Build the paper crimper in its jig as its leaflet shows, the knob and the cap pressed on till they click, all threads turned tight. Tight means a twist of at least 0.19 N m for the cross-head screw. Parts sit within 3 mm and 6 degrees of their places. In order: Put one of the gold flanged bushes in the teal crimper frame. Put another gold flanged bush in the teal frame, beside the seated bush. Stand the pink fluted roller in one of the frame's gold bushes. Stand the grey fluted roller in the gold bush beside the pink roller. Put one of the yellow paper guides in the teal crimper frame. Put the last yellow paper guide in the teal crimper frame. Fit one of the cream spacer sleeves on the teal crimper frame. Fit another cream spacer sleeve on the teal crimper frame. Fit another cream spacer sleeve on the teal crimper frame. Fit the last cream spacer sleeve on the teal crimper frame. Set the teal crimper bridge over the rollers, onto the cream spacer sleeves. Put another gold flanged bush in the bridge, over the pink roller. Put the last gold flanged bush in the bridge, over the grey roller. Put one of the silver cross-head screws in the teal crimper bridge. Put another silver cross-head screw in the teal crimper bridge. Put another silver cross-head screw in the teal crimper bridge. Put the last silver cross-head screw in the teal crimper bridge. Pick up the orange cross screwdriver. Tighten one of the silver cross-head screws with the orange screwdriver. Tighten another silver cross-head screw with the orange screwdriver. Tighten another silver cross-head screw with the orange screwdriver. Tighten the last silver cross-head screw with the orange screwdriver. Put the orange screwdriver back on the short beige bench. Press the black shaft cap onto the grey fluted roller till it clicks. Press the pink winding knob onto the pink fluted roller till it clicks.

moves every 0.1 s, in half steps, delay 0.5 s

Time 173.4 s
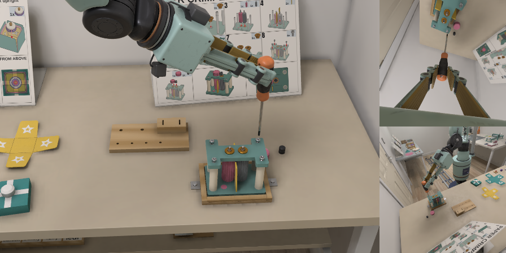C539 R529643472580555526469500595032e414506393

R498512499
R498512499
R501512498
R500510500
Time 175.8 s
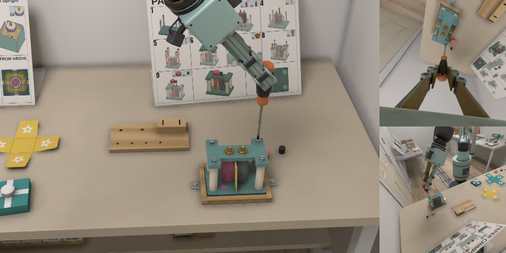C539 R530644473556581517470500595031e418506389

R503504502490500532500
R503504502491500530500
R503506502491500530500
R505506503491500530500
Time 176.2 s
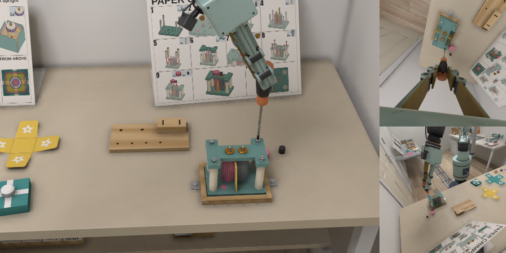C539 R531644473541591512470501595031e423509391

R503508502492500528500
R504508500494500526500
R503508499493500524500
R503510499494500518500
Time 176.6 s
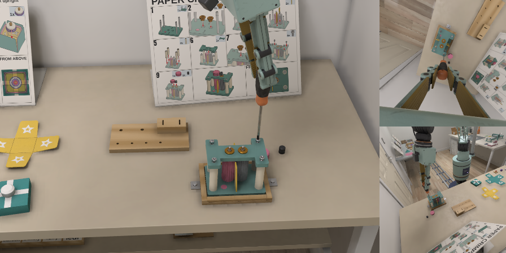C539 R532644473521598506469501595031e433515396

hold
hold
R503508499501536503500
R504506498501570503500
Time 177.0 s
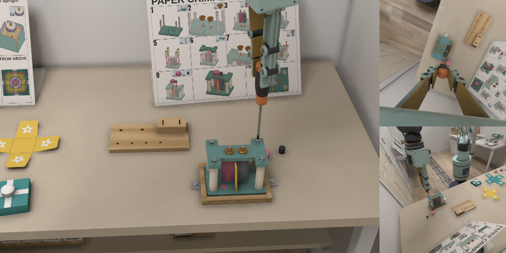C539 R532644474505600501469500595031e443523400

R504504498499588502500
R502504497500588500500
R501504498500588500500
R500504496500586500500
